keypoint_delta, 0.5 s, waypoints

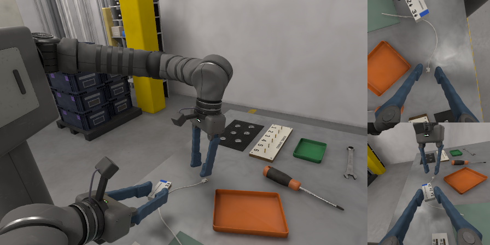R -93 364 394, 50 42 76, 84 0 -55, 29. L 18 400 526, -15 98 -8, -47 0 88, 35. Camera 458, -3 44 90, 100 8 0

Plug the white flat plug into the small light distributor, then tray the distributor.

R500500500508500495492500505 L499541501505501489499501508
